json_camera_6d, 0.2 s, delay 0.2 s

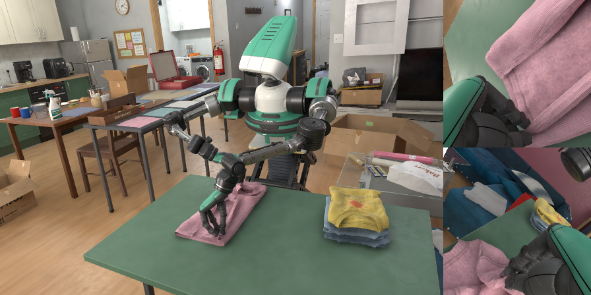R 73 120 1263, 40 88 26, 90 -31 -31, 0, tips 15 41 126, 23 52 126, 4 51 127, -12 47 122, -28 49 110. L -9 264 1002, 23 97 -6, 90 -24 -37, 0, tips 17 -36 126, 23 -51 126, 4 -49 126, -12 -47 122, -27 -49 109. Base. Camera 628, -9 -94 -34
{"right": {"position": [0.073, 0.120, 1.263], "rotation": [0.195, -0.356, 0.914, 0.897, -0.313, -0.314], "gripper": 0.000, "thumb": [0.015, 0.041, 0.126], "index": [0.023, 0.052, 0.126], "middle": [0.004, 0.051, 0.127], "ring": [-0.012, 0.047, 0.122], "little": [-0.028, 0.049, 0.110]}, "left": {"position": [-0.009, 0.264, 1.002], "rotation": [0.373, -0.033, 0.927, 0.899, -0.236, -0.370], "gripper": 0.000, "thumb": [0.017, -0.036, 0.126], "index": [0.023, -0.051, 0.126], "middle": [0.004, -0.049, 0.126], "ring": [-0.012, -0.047, 0.122], "little": [-0.027, -0.049, 0.109]}, "base": [0.000, 0.000, 0.000]}

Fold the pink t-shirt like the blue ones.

{"right": {"position": [0.057, 0.140, 1.280], "rotation": [0.106, -0.355, 0.929, 0.898, -0.366, -0.242], "gripper": 0.000, "thumb": [0.017, 0.065, 0.117], "index": [0.020, 0.040, 0.121], "middle": [0.005, 0.042, 0.123], "ring": [-0.012, 0.047, 0.122], "little": [-0.028, 0.049, 0.110]}, "left": {"position": [-0.017, 0.267, 1.008], "rotation": [0.388, -0.015, 0.922, 0.889, -0.257, -0.378], "gripper": 0.000, "thumb": [0.017, -0.060, 0.117], "index": [0.020, -0.039, 0.121], "middle": [0.004, -0.043, 0.122], "ring": [-0.012, -0.047, 0.122], "little": [-0.027, -0.049, 0.109]}, "base": [0.000, 0.000, 0.000]}
